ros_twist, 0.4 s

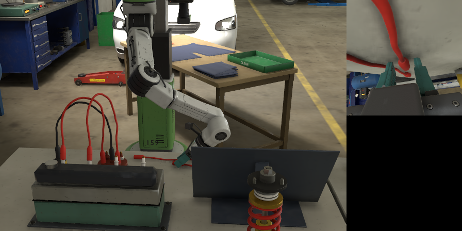R 604 189 781, -15 -69 -70, 98 -21 0, 36. Base. Camera 2138 317 1578, -93 -9 -36, -9 100 -1

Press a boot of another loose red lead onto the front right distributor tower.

twist: {linear: {x: -0.002, y: -0.003, z: -0.004}, angular: {x: 0.00, y: 0.00, z: 0.00}}
gripper: {position: 0.000}
cmd_vel: {linear: {x: 0.000, y: 0.000}, angular: {z: 0.000}}
